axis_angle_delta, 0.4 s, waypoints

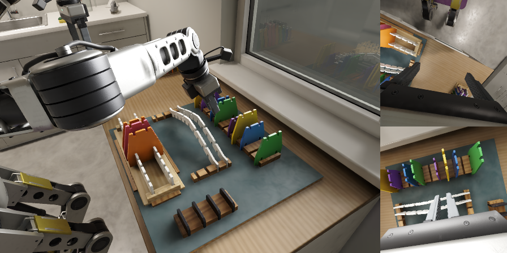R 566 -335 167, 37 -8 -93, -21 -98 0, 16. L 391 104 294, 0 0 -100, 0 100 0, 110. Base. Camera 179 -728 528, 48 63 -61, 77 -64 -5

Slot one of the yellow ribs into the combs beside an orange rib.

right position: 10.1 -4.5 -0.7; rotation: 0.55 0.84 -0.03 0.4
left position: 0.0 0.0 0.0
base: 0.0 0.0 0.0
